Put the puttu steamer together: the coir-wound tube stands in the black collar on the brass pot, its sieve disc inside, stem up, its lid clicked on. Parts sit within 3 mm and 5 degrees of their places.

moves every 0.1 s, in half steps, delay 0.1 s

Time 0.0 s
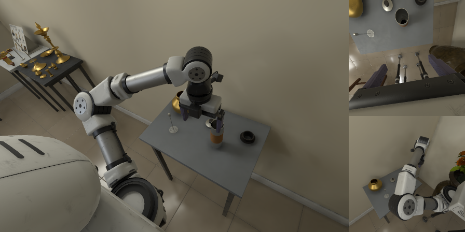C550 R502615336500600500586500450110e416586344

hold
B503503500
B511511500
B520521500
B528529500
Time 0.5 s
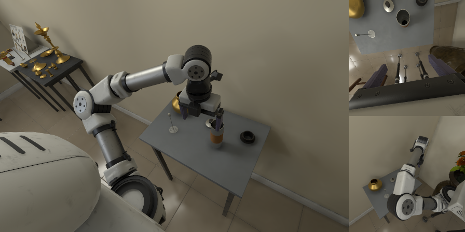C550 R501615339500600501586501450110e416586346

B530532500
B527528500
B518519500
B508508500
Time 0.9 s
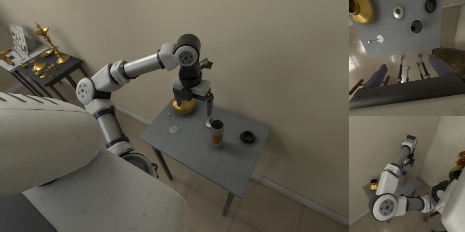C550 R496616356500600500586500450110e411586361

hold
hold
hold
hold
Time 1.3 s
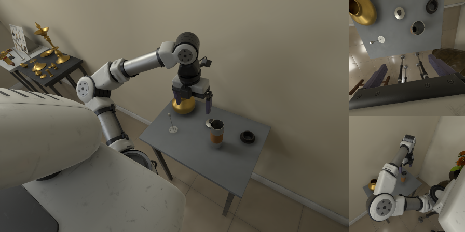C550 R496615356500600500586500450110e411586364

hold
R504504499500500500470
R526524505
R551546511
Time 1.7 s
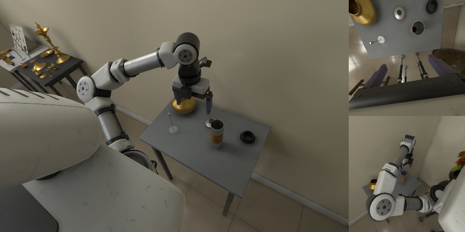C550 R497616356500600500586500450110e411586364

R576562517
R590564519
R599562520e590522541
R602560520e597538544
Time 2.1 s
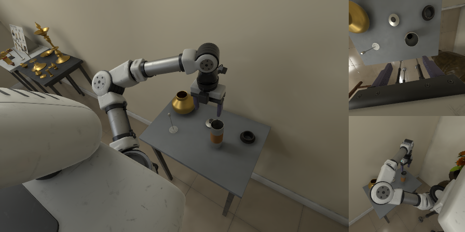C550 R512628360499600500586501450080e422587370

R603562519e599540537
R603562519
R600566519
R593570519
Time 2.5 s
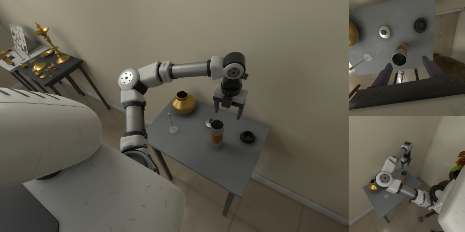C550 R533640363499600500586500450080e442594377

R586580517
R579588517
R569598515
R561602514
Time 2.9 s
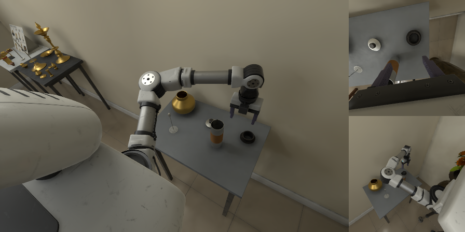C550 R550657367499600500586500450080e458601379

R549608510
R540608509
R531598507
R521578504
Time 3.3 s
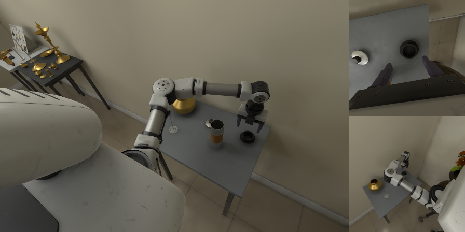C550 R559678368500600500586500449080e469612380

R510544503
hold
hold
R500500500
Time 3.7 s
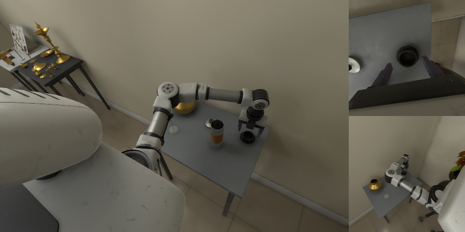C550 R561686369500600500586500449080e471618381

hold
R500512497500500500490
R499530496
R499542496
R500538500
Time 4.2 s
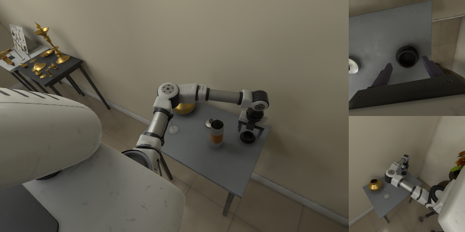C550 R561689368500600500586500450080e472619381

R500526500
R500514500
hold
hold
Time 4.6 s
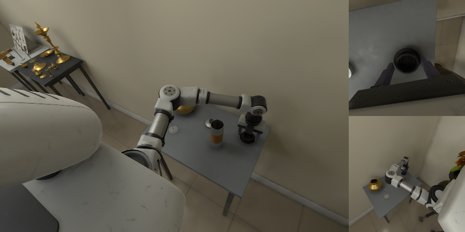C550 R561694368500600500586500450070e472622381

R500498500500500500470
hold
hold
hold
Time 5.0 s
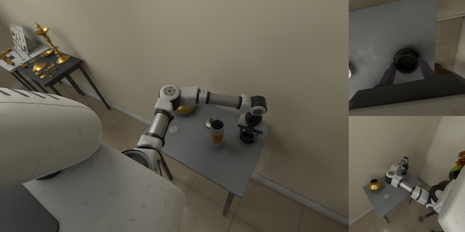C550 R561694368500600500586500450057e472622381

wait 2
R498480501
R495462504
R478446517
R456444534500498500500
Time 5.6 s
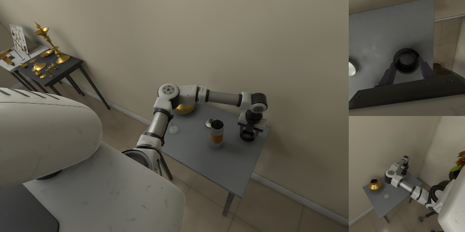C550 R560689368500600500586500449057e471620381

R436442552500496500500
R424444559498494501500
R421446564500492500500
R416450565501490502500
